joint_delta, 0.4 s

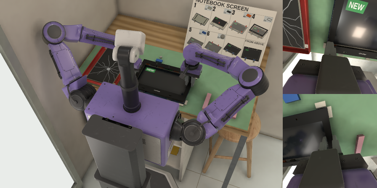R joints 130 37 56 115 -39 -86 89, 436 -126 45, 0 0 -100, 0 -100 0, 18. L joints 153 39 41 131 -32 -76 84, 360 153 64, 0 0 -100, 0 -100 0, 0. Torso joints 637. Base. Camera -562 -357 1228, 56 28 -78, 39 -92 -6

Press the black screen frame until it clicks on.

R496497501498496506499482 L493498499493496502496501 B500500500
